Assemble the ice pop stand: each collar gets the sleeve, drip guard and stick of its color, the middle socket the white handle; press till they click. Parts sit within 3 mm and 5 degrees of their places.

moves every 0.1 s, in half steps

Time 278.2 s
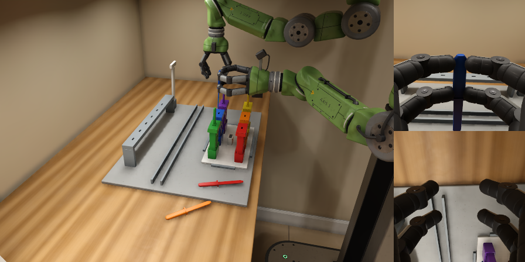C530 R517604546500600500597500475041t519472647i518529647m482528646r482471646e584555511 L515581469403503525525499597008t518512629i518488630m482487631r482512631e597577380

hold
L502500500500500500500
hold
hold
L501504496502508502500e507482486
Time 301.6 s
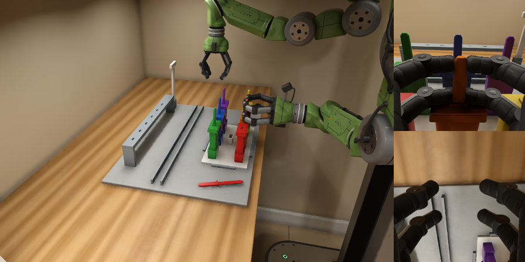C530 R517604546500600500597500475041t519472647i518529647m482528646r482471646e584554511 L533602465404500527527499596006t519512629i518490629m482488629r482512629e591577375

L501528496i500520486
hold
hold
L497516497
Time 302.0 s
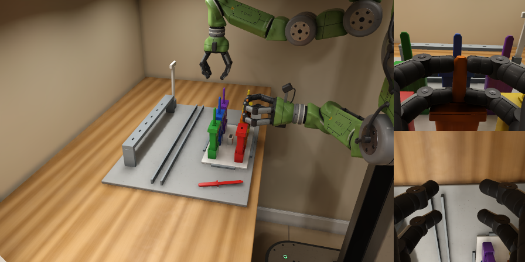C530 R518604546500600500597500475041t519472647i518529647m482528646r482471646e584554511 L533602465404500527527499596006t519512629i518490629m482488629r482512629e591577376

L497506495
L499504496
hold
hold
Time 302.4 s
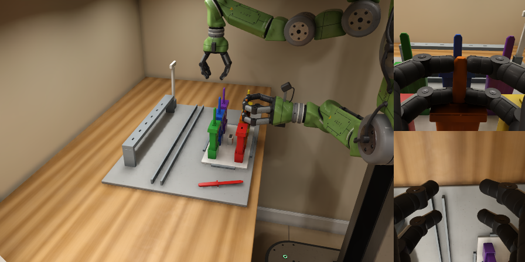C530 R517604546500600499597500475041t519472647i518529647m482528646r482471646e584554511 L533602465404501527527499596006t519512629i518490629m482488629r482512629e591577375

L503504495
L502498498
hold
L502500500
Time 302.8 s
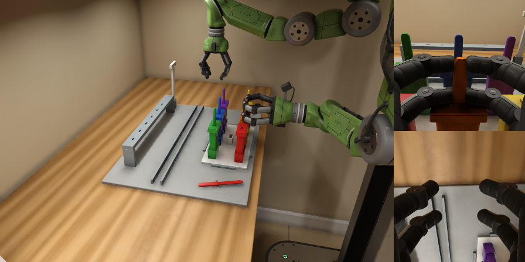C530 R517604546500600500597500475041t519472647i518529647m482528646r482471646e584554511 L533602465404501527527499596006t519512629i518490629m482488629r482512629e591577375

hold
Lt500489494i500518489m500518489r500482489
L502502498t500495498i500508496m500508496r500492496
L502504498t500501500i500501500m500501500r500499500
Li500499500m500499500r500501500
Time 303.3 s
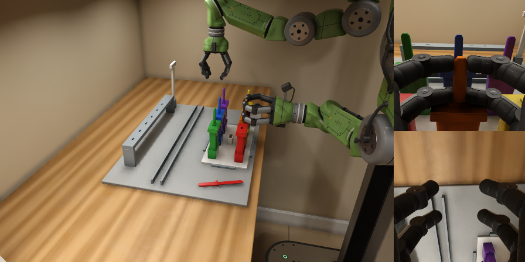C530 R517604546500600500597500475041t519472647i518529647m482528646r482471646e585554511 L533602465404500527527499596008t519513629i518489630m482488630r482513630e591577375

Lt500502499i500499499
Lt500502499i500499499m500498499r500501499
Lt500504499i500496499m500496499r500503499
Lt500506501i500492500m500493500r500506500
